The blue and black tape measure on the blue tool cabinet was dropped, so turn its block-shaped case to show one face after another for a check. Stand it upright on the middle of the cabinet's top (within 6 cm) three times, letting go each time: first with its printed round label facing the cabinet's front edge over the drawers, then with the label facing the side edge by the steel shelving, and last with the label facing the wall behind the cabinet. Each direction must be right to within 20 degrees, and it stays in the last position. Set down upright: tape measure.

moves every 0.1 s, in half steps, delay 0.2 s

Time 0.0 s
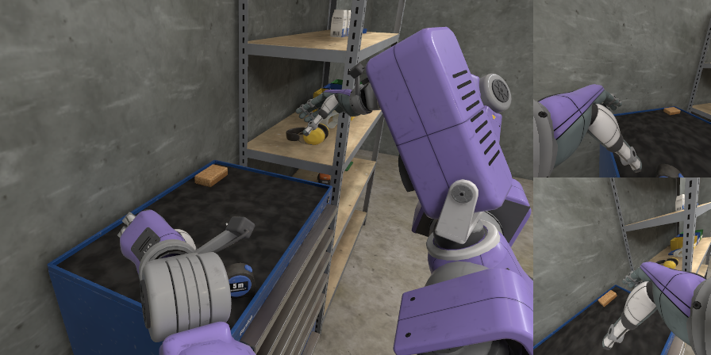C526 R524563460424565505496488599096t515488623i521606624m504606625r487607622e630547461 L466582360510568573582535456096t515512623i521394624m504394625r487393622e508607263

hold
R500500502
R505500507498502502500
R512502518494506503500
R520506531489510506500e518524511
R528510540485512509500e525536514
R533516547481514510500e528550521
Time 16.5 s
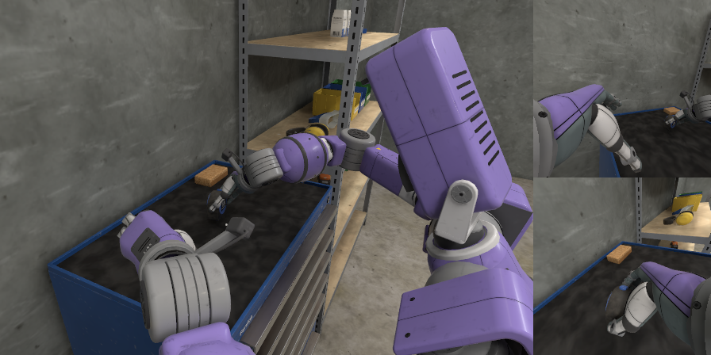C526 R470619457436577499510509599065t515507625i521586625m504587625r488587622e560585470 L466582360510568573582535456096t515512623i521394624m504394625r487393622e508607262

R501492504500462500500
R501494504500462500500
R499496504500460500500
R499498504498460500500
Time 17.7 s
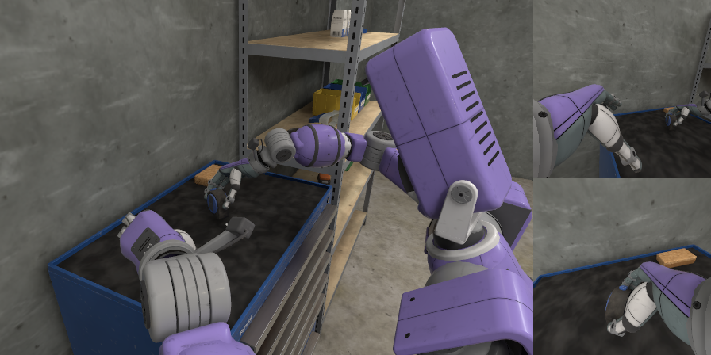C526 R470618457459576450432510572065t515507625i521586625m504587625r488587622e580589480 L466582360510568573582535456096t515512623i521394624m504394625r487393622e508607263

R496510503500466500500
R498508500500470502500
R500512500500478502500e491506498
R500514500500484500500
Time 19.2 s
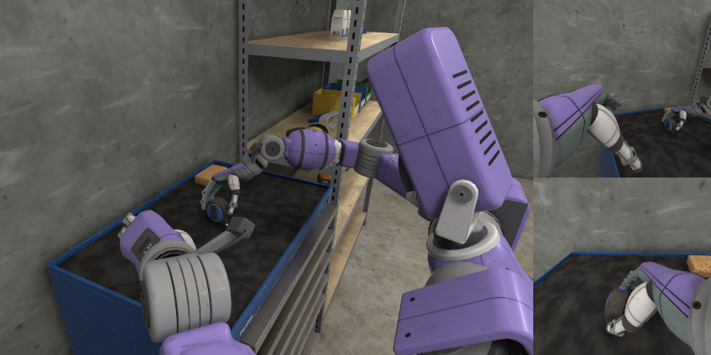C526 R470625457479576439410510543066t516506625i521586626m504587625r488586622e577594479 L467582360510568573582535456096t515512623i521394624m504394625r487393622e508607262

R505486503500512502500t500498500i500503500m500503500r500503500
R509486504500520502500t500494500i500507500m500506500r500507500
R511488504502526502500i500507500m500506500r500507500
R513486502502530502500
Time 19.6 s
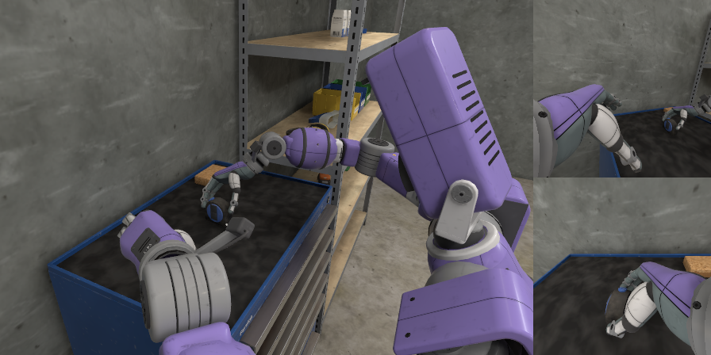C526 R470623457476576440412509547070t516504625i521588626m504590625r488589622e578593480 L466582360510568573582535456096t515512623i521394624m504394625r487393622e508607262

R514484497502534502500
R516484497502536502500t499500500
R516482497502536502500e511478502
R518482497502538502500
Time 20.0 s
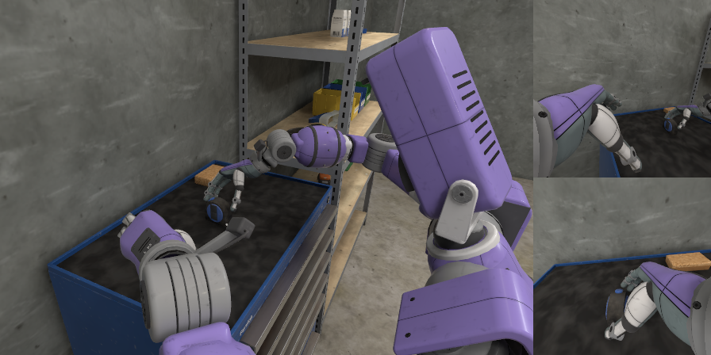C526 R472620458463577447424508564082t516498625i521595626m504595625r488596622e583590481 L467582360510568573582535456096t515512623i521394624m504394625r487393622e508607262

R518484497500536502500
R518484497500536502500
R515484495502536502500
R515484493502536502500
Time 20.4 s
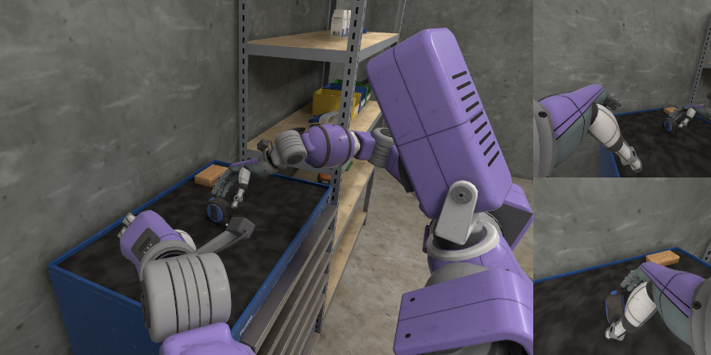C526 R475616458449577461444505582082t515499625i521595626m504595625r488596622e585587481 L467582360510568573582535456096t515512623i521394624m504394625r487393622e508607263

R515486493502538502500
R513490495502536502500
R511492494502534502500
R507492495502530502500e472486489
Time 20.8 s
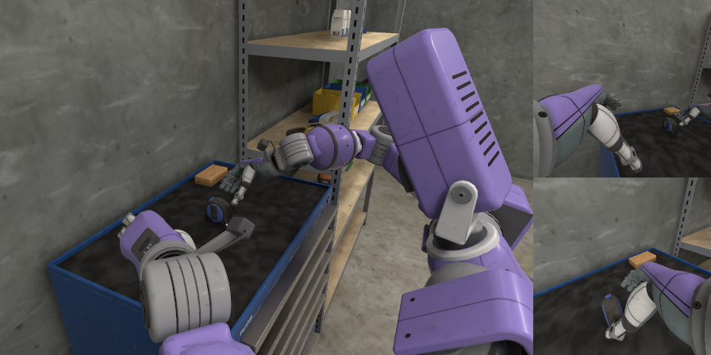C526 R478613458439576477468503595082t515499625i521595626m504595625r488596622e582585480 L467582360510568573582535456096t515512623i521394624m504394625r487393622e508607263

R505494495502526502500e471484487
R505496495502522502500
R504498497500518502500
R502498500500510500500
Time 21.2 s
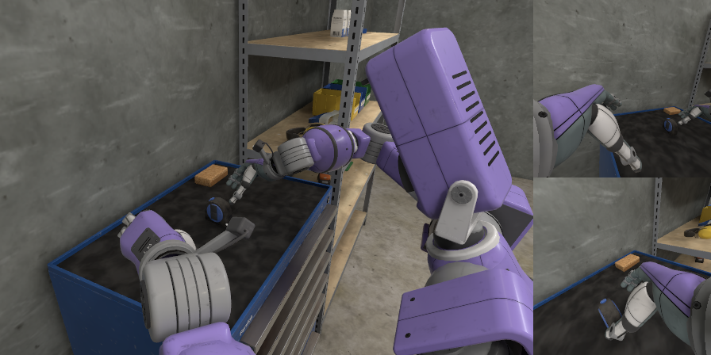C526 R480611457435575492490501599082t515499625i521595626m504595625r488596622e576582478 L466582360510568573582535456096t515512623i521394624m504394625r487393622e508607263

hold
hold
R500500500500500500500
Rt500502500i500498500m500497500r500497500
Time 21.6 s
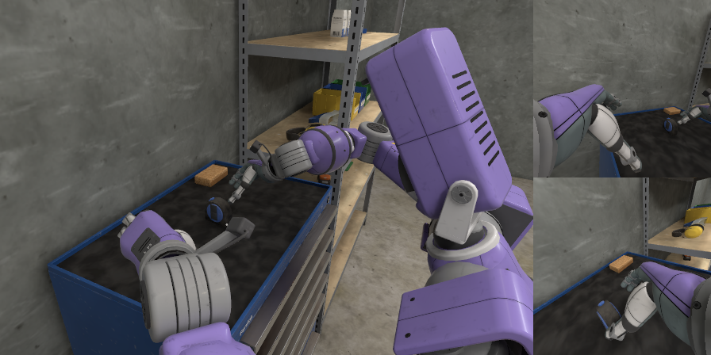C526 R480611457434575498498501600082t515499625i521595626m504595625r488596622e573582476 L467582360510568573582535456096t515512623i521394624m504394625r487393622e508607262

R498504498500506500500t500508500i500492500m500492500r500492500
R495508497500514498500t500511500i500489500m500488500r500488500
R489514496500520498500t500511500i500489500m500488500r500488500
R485520495500526498500t500511500i500490500m500490500r500490500
R479528494500532498500t500502500i500498500m500499500r500495500
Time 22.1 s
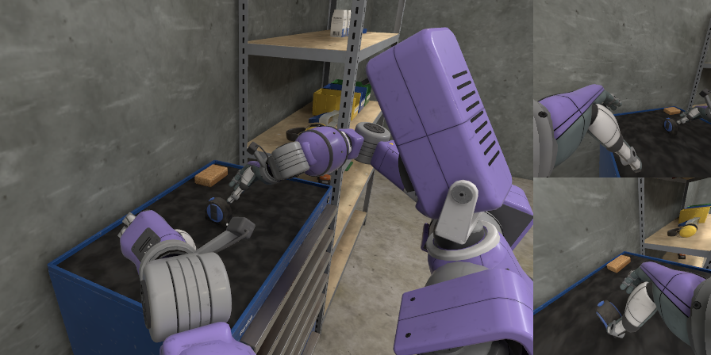C526 R480612457434575502505501600064t515507625i521586626m504586625r488587622e570582475 L467582360510568573582535456096t515512623i521394624m504394625r487393622e508607262

R474534493500536498500t501510499i500494499m500497499r500497500e433508460
R472536493502534498500t500501500i500497500m500498500e437508457
R477532494502530498500t500503500i500497500e446508459
R481528497500524498500t500506499i500495500m500496500r500498500e457510465
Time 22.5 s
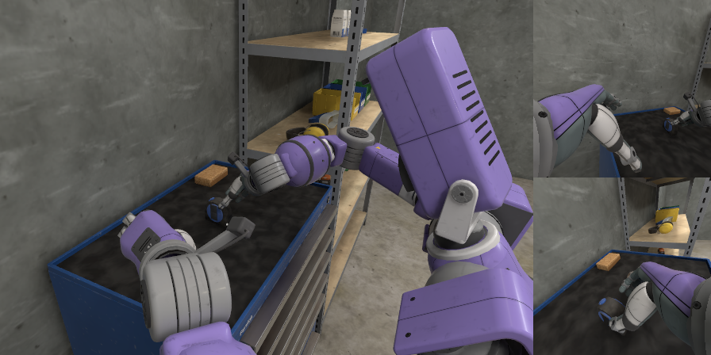C526 R475618456438576517528501596049t515516624i521579625m504580625r488579622e559583469 L467582360510568573582535456096t515512623i521394624m504394625r487393622e508607262

R486522499500520498500t499500500i500501500m500499500r500499500e469512473
R488518500500514498500t500499500i500501500
R490514502500508500500
R494508501500504500500
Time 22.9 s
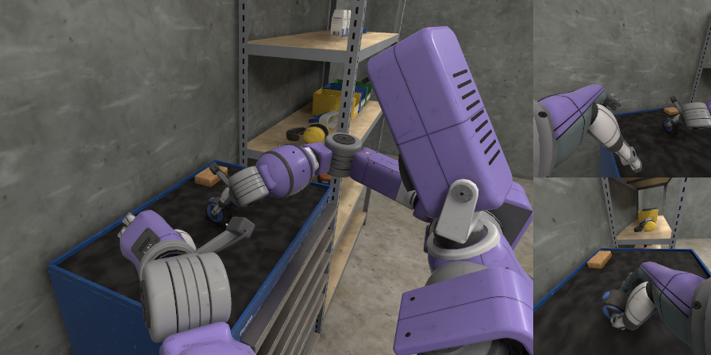C526 R472623456443577528544500590043t515519624i521576625m504577625r488578622e549585462 L467582360510568573582535456096t515512623i521394624m504394625r487393622e508606262

hold
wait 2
Rt500505500i500494500m500495500r500494500
Rt500511500i500489500m500489500r500489500
Rt500512500i500488500m500488500r500488500
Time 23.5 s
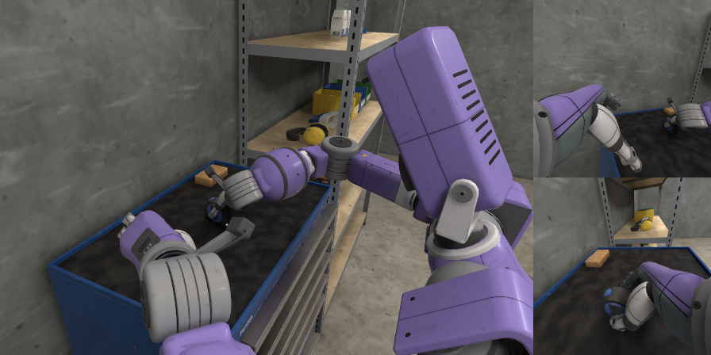C526 R471625456444577529546500589046t515516624i521578625m504577625r488578622e547587460 L466582360510568573582535456096t515512623i521394624m504394625r487393622e508606262

Rt500511500i500488500m500488500r500488500
Rt500499500i500499500m501500500r500494500
Rt500509498i500496499m500500499r500499499
Rt501519494i500493497m500499498r500498499
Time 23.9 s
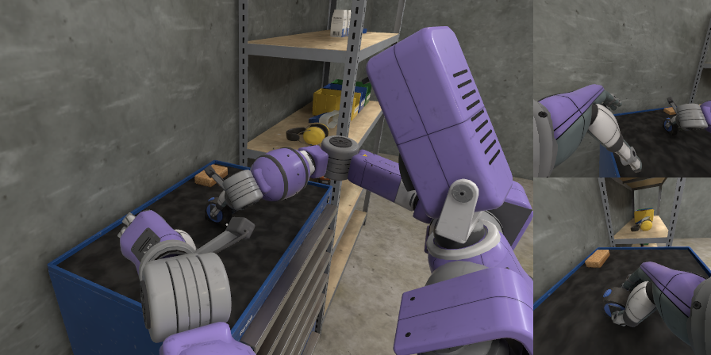C526 R471625456444577529546500589029t515524625i521568626m504567626r488566622e547587460 L467582360510568573582535456096t515512623i521394624m504394625r487393622e508606262

Rt502526492i499488496m500495498r500497499
R500494502500498500500t502523493r500497499
R500486502500496500500t501523493i499485496m501492498
R500478502500492500500r501496499
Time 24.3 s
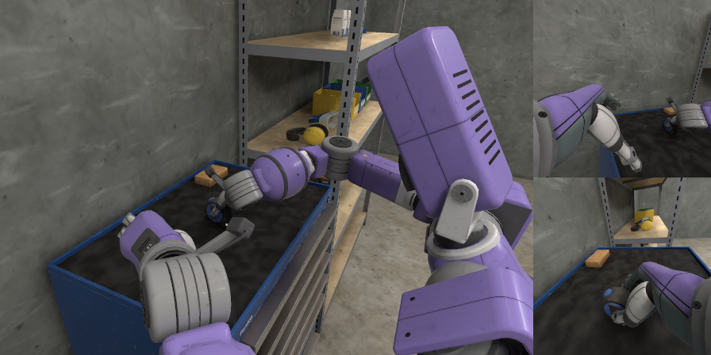C526 R471625456444577529546500589027t516526624i521568626m504567625r487566622e547587460 L466582360510568573582535456096t515512623i521394624m504394625r487393622e508606262

R500478500500484500500r501497499
R502480500500474502500m500493498
R503484504500468502500
R501486506500464500500
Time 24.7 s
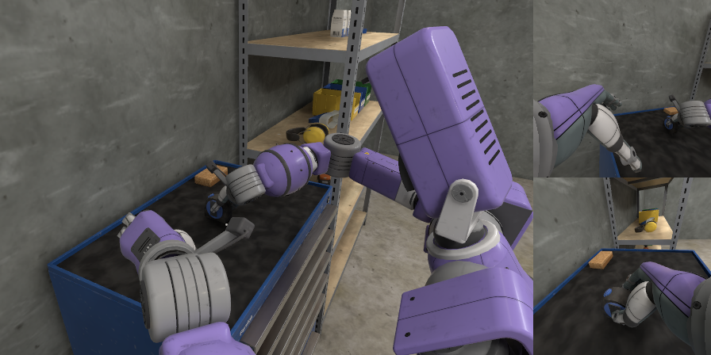C526 R470621456442578524538500593027t516525624i521567626m504567625r488565622e551585463 L466582360510568573582535456096t515512623i521394624m504394625r487393622e508606262

R501488504498464500500
R501488504498462500500e545494532
R501490504500462500500e546494528
R501490504500462500500e546498526
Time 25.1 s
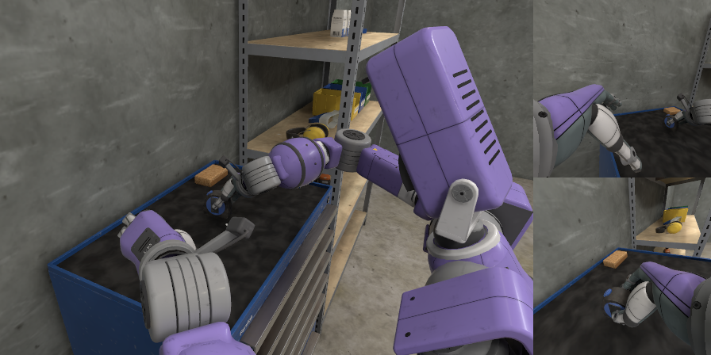C526 R470619457437577510516500599027t516525624i521567626m504566625r488565622e558584468 L466582360510568573582535456096t515512623i521394624m504394625r487393622e508606262

R501492504500462500500e546504526
R499494504498464500500e543506523
R499496504498462500500
R499498504498462500500
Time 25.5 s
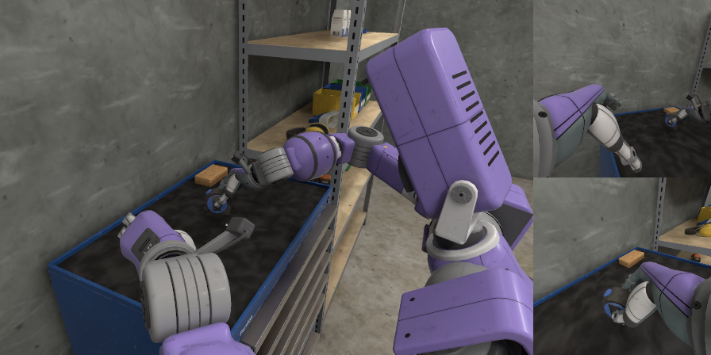C526 R470617457437578492488500599027t516525624i521567626m504566625r488565622e567584474 L466582360510568573582535456096t515512623i521394624m504394625r487393622e508607262

R499496504500464502500
R499500504500464502500e533506514
R498502502498462500500
R499502504498462500500
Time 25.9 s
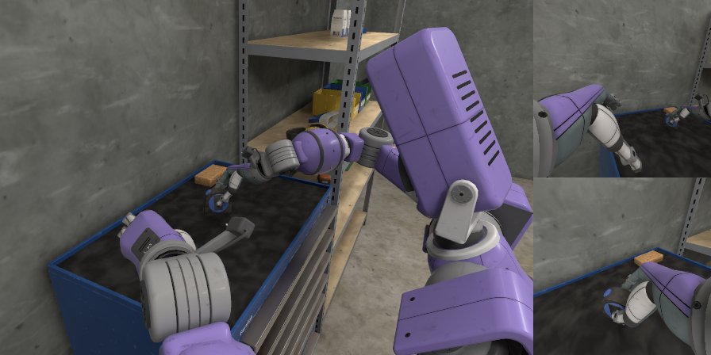C526 R470617457442577475462501592027t516525624i521567626m504566625r488565622e576586478 L466582360510568573582535456096t515512623i521394624m504394625r487393622e508607262

R499504504500462500500
R498506502500464500500t500523493i500486496
R496506503500464500500e507502503
R497506505500462502500
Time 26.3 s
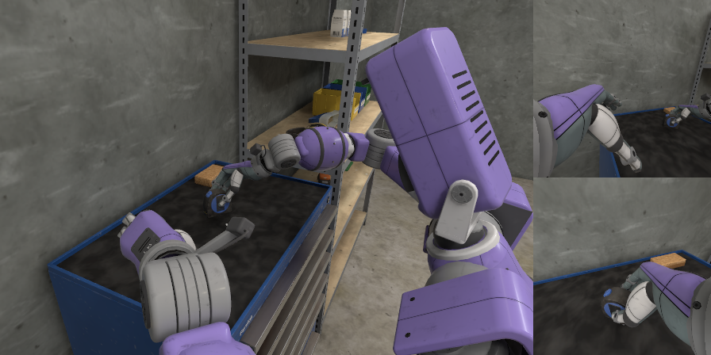C526 R470618457451577459438502578027t516525624i521567626m504566625r488565622e581588480 L466582360510568573582535456096t515512623i521394624m504394625r487393622e508607262

R497508505500464502500
R498508502498466500500
R498508500498470500500
R498510500500474502500
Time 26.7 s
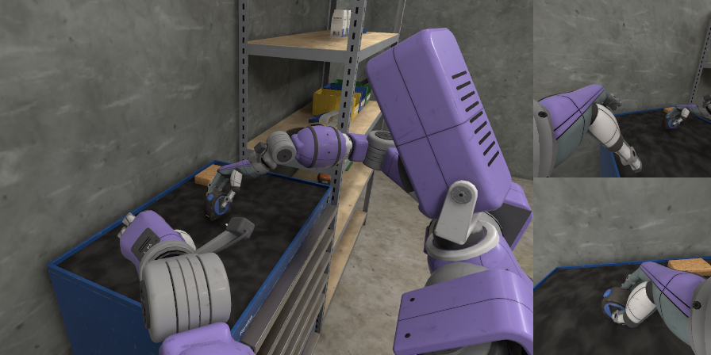C526 R470620457463577448419501559027t515525624i521567626m504567625r488566622e582589481 L466582360510568573582535456096t515512623i521394624m504394625r487393622e508607263

R498514500502480500500
R498514500500486500500
R500514500500492500500
R502514500500496500500
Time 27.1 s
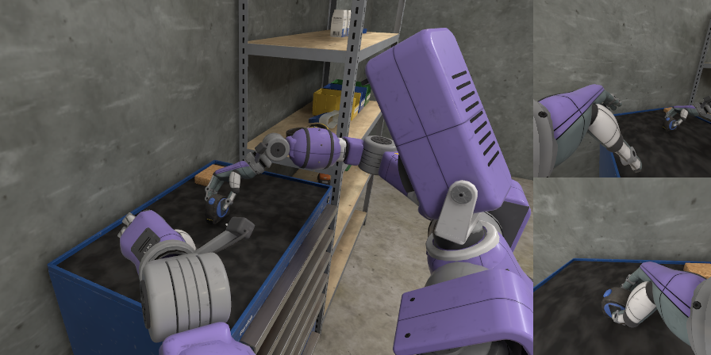C526 R469622457473577441410501543027t515525624i521567626m504567625r488566622e579593480 L466582360510568573582535456096t515512623i521394624m504394625r487393622e508607263

hold
hold
hold
R500500500t500512497i500493498m500496498r500499500
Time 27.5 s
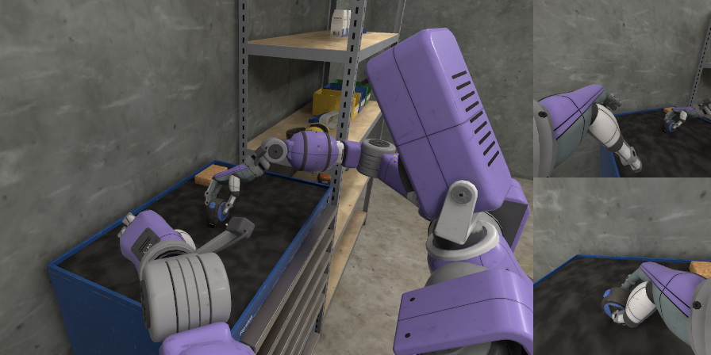C526 R470625457476576440408501539027t515525624i521567626m504567625r488566622e579594480 L466582360510568573582535456096t515512623i521394624m504394625r487393622e508607263

R500498500t499500500i500499500m500499500r500499500
Rt500499500i500501500m500501500r500501500
R500492502t500499500i500502500m500502500r500502500
R503480507t501499500i500503500m500503500r500503500e500486500
R507468515t501498500i500503500m500503500r500503500
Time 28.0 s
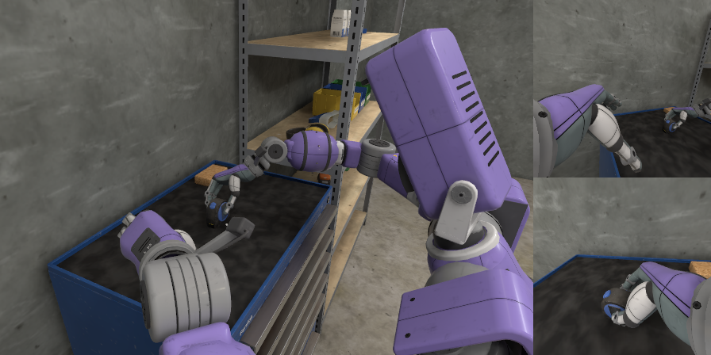C526 R470625457476576440408501539030t514523625i521568626m504567625r488566622e579594480 L466582360510568573582535456096t515512623i521394624m504394625r487393622e508607263

R516450521500504500500t500492500i500508500m500508500r500510500
R523440526500512500500t500488500i500512500m500513500r500514500
R533424533500522500500t500485500i500516500m500516500r500514500
R541418535498530500500t500486500i500515500m500516500r500514500
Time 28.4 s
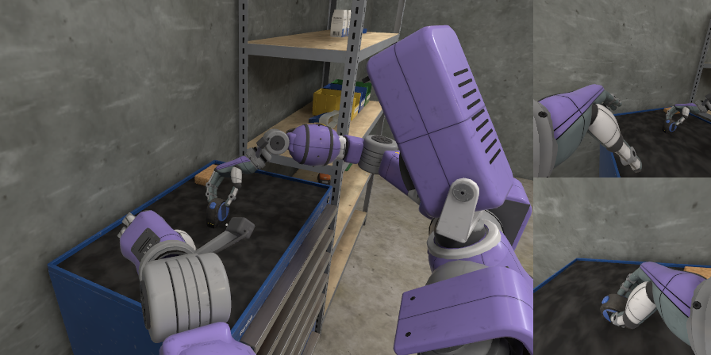C526 R471618460475576440408501540037t515520625i521572626m504571625r488571622e580591480 L466582360510568573582535456096t515512623i521394624m504394625r487393622e508606262

R543422533498532500500r500511500
R537436526498530500500e545472504
R530452519498528502500e535476502
R521468512498524502500e522482500
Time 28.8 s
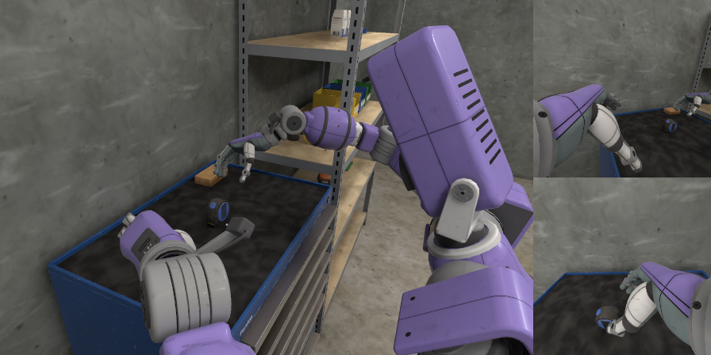C526 R478602467463576446418501557071t515504625i521590626m504590626r488589622e589585482 L467582360510568573582535456096t515512623i521394624m504394625r487393622e508606262

R514480508498518500500
R509486504500512500500
R505494503500506500500
hold
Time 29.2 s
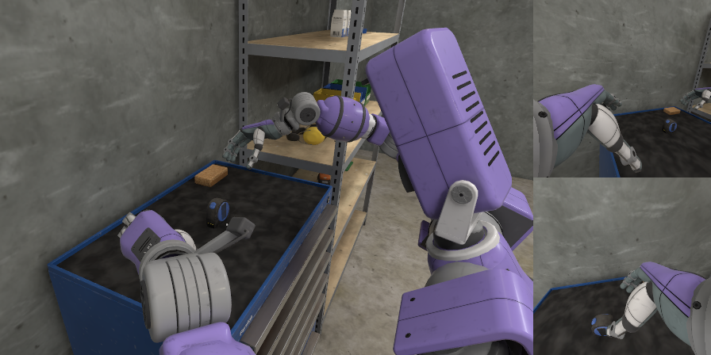C526 R483593470453574452430501571074t515502625i521591626m504592625r488592622e595581482 L467582360510568573582535456096t515512623i521394624m504394625r487393622e508607263

hold
hold
hold
hold
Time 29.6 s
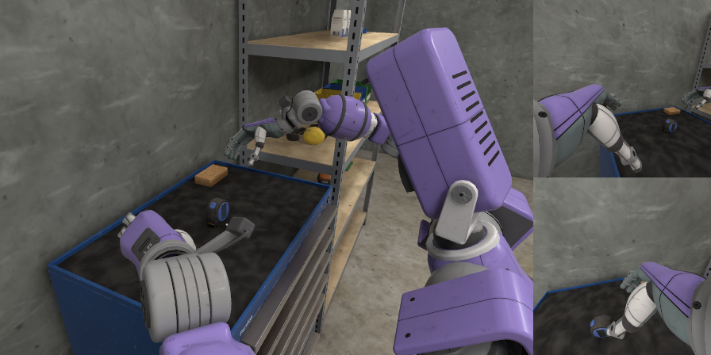C526 R484593471452574454432501573074t515502625i521591626m504592625r488592622e596581482 L467582360510568573582535456096t515512623i521394624m504394625r487393622e508607263

hold
hold
hold
hold
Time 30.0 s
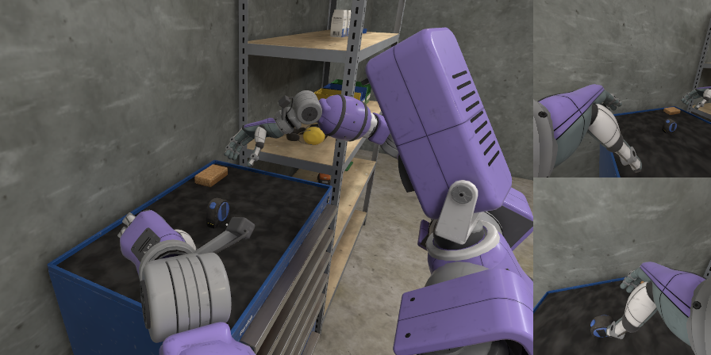C526 R484593471452574454431501573074t515502625i521591626m504592625r488592622e596581482 L467582360510568573582535456096t515512623i521394624m504394625r487393622e508607263

hold
hold
hold
hold
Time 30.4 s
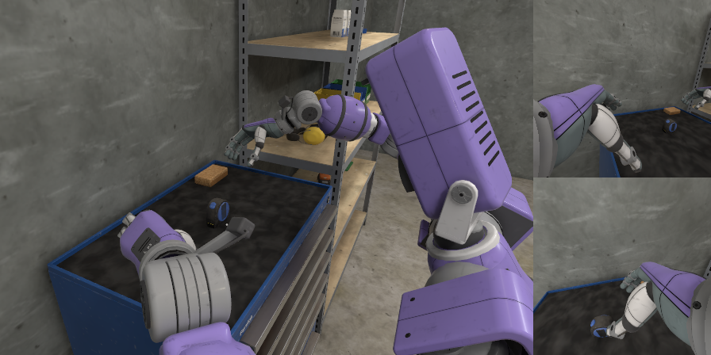C526 R484593471452574454431501573074t515502625i521591626m504592625r488592622e596581482 L467582360510568573582535456096t515512623i521394624m504394625r487393622e508607263

done
